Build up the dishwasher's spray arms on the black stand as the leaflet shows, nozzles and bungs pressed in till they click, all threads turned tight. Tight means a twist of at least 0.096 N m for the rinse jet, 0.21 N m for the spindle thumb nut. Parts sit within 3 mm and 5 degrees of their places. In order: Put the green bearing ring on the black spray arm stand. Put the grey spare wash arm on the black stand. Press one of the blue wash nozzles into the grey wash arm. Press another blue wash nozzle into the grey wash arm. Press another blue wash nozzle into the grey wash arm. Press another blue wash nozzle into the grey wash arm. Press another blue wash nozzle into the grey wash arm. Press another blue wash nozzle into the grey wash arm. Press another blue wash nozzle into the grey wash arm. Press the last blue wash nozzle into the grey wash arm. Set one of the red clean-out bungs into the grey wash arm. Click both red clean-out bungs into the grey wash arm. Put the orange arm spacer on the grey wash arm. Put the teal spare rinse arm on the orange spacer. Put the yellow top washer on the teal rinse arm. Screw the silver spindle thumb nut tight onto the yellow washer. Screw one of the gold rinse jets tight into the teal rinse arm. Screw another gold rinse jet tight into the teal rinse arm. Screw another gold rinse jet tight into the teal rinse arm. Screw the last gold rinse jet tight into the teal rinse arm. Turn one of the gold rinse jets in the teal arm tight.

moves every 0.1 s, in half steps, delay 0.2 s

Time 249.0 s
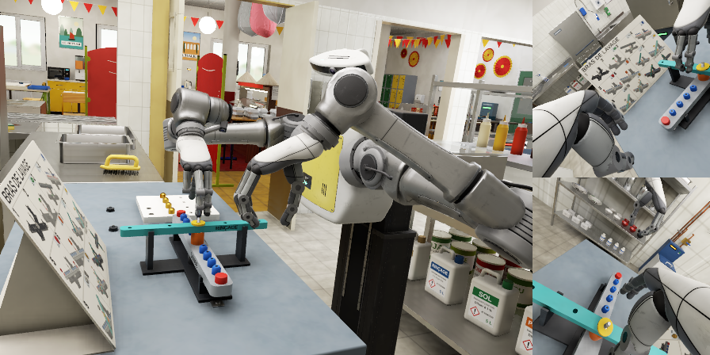C513 R469570482500600500530500404099t509494634i525608636m507609636r489544571e438549586 L507556418500600500599500512036t514476634i525423635m507423635r489423631e607550412

R457476540500508500500t502510500i500490500m500490500
R438492556500516500500t502510500i500490500m500490500
R427502566500520500500t502510500i500490500m500489500
R422504570500520500500t502510500i500490500m500489500
R420508571500522500500t502511500i500490500m500489500
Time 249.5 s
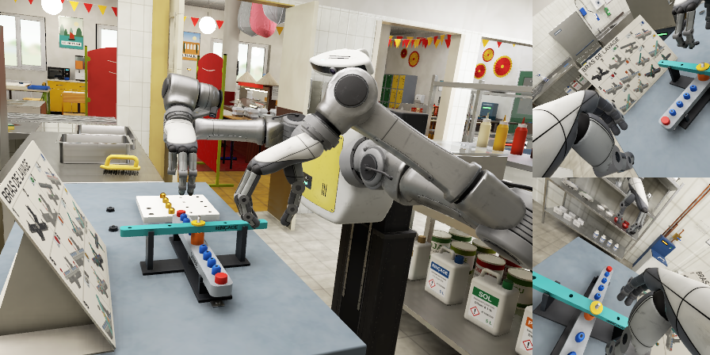C513 R457564492500600500521500402064t512511634i526591636m506591635r489544571e436545595 L507556418500600500599500512036t514476634i525423635m507423635r489423631e607549412

R421508568500522500500t500503500i500498500m500499500
R419508569502522499500t500498500i500499500m500499500e500502568
R420510571503522501500t500499500i500497500m500498500e503500571
R420512571501522502500t501504500
R420512571500522500500
